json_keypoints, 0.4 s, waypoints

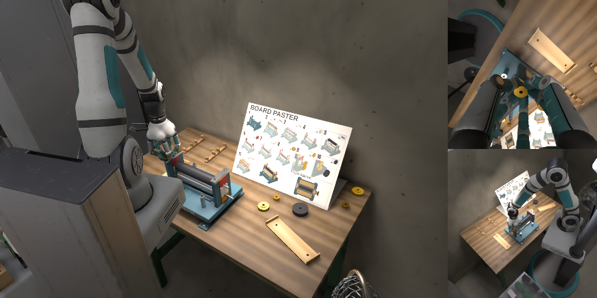R 432 121 186, 0 0 -100, 83 -55 0, 18, tips 0 -19 147, 16 -5 145, 14 7 145, -7 15 146, -18 4 146. Base. Camera -377 -472 841, 76 34 -56, 35 -93 -9
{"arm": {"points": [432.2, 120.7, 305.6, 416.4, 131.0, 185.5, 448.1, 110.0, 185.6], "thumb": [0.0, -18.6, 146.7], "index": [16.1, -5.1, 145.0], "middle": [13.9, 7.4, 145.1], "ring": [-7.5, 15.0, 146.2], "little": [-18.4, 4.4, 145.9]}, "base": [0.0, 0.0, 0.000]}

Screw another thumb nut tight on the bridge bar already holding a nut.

{"arm": {"points": [429.8, 120.0, 306.4, 426.7, 129.8, 186.4, 433.1, 110.1, 186.4], "thumb": [1.0, -4.4, 138.4], "index": [2.9, -0.8, 136.8], "middle": [-3.1, 6.5, 139.2], "ring": [-6.7, -2.9, 138.1], "little": [5.8, -11.0, 134.6]}, "base": [-0.3, 0.1, 0.000]}
